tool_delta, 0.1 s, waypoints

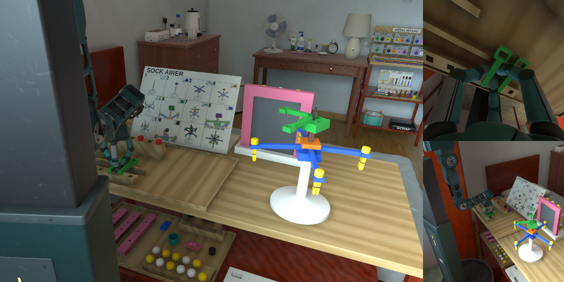R -290 519 927, 0 100 1, 93 0 -37, 15, tips 0 -17 152, 12 7 151, -14 8 151. Base. Camera 1340, 1 42 91, 100 -3 0

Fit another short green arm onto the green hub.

R502517464500499499485t500511494i487492493m512493493 B500500500
